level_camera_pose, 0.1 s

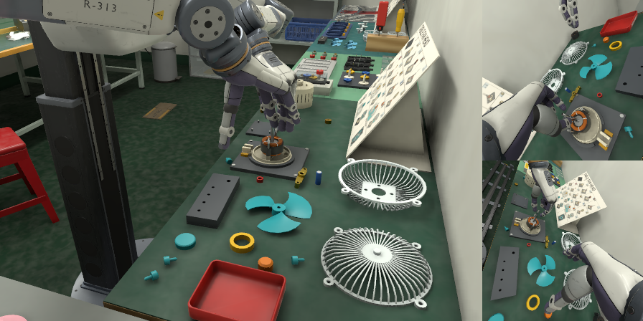R 18 266 586, 0 100 -1, 74 0 67, 96, tips 15 -12 123, 21 106 124, 4 106 125, -13 107 122, -28 104 102. L 73 339 838, 5 100 -4, -64 6 77, 7, tips 15 -31 124, 16 -63 125, 7 -44 72, -10 -40 65, -21 -39 59. Base. Camera 459, 0 48 88, 100 0 0
R505567397500600499574500567096t500500500i500500500m500500500r500500500l500500500 L518585459505600496436506577007t500500500i500500500m500500500r500500500l500500500 B500500500

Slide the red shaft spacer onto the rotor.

L518579460505600497436506577008m499500501r500500501l500500501
